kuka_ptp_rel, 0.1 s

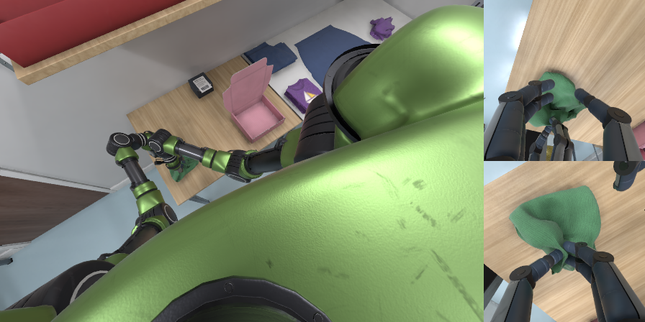R joints -37 20 73 25 -107 62, 470 94 876, 20 -7 -98, 91 -35 21, 0, tips 0 -10 145, 12 7 147, -12 6 147. L joints 0 15 83 43 -81 117, 580 132 903, -4 -13 -99, 43 -90 10, 30, tips 0 24 145, 12 -23 147, -12 -23 147. Torso joints 723. Base. Camera 77 -28 1700, 26 -18 -95, -56 -83 0

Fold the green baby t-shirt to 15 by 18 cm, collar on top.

R: PTP_REL {A1 0.29, A2 -0.70, A3 0.32, A4 0.16, A5 0.13, A6 -0.40}
L: GRIP(30.2)
